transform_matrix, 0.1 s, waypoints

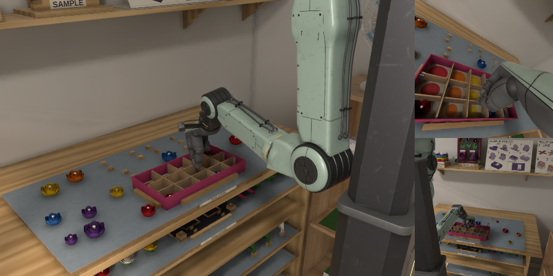R 466 -107 940, 0 0 -100, 87 -50 0, 0, tips 19 44 149, 22 68 150, 7 52 90, -13 49 79. Base. Camera -256 697 1506, 59 -70 -41, -77 -64 0
matrix: 0.499 0.866 -0.001 0.466 0.866 -0.499 0.002 -0.107 0.001 -0.002 -1.000 0.940; gripper: 0.000; thumb: 0.019 0.044 0.149; index: 0.022 0.068 0.150; middle: 0.007 0.052 0.090; ring: -0.013 0.049 0.079
base: 0.000 0.000 0.000

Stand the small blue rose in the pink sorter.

matrix: 0.414 0.910 0.004 0.465 0.910 -0.414 0.001 -0.112 0.002 0.003 -1.000 0.940; thumb: 0.020 0.045 0.149
base: 0.001 0.000 0.000
